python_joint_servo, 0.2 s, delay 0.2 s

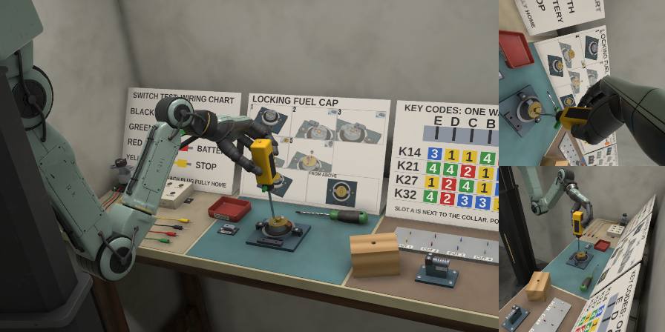R joints 30 7 128 -18 -85 -38, 475 -335 220, -15 -62 -77, 97 -22 -1, 36, tips 20 29 149, 27 84 150, 5 84 150, -17 83 146. Torso joints 705. Camera -899 -640 949, 86 21 -46, 15 -98 -16
arm.servo_j([0.532, 0.116, 2.232, -0.314, -1.491, -0.667])
arm.gripper.move(0.036)
arm.move_thumb(0.020, 0.029, 0.149)
arm.move_index(0.027, 0.084, 0.150)
arm.move_middle(0.005, 0.084, 0.150)
arm.move_ring(-0.017, 0.083, 0.146)
torso.move(0.705)

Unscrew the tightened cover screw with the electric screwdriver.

arm.servo_j([0.536, 0.109, 2.217, -0.312, -1.473, -0.666])
arm.gripper.move(0.021)
arm.move_thumb(0.019, 0.064, 0.137)
arm.move_index(0.026, 0.063, 0.144)
arm.move_middle(0.005, 0.072, 0.146)
arm.move_ring(-0.016, 0.078, 0.145)
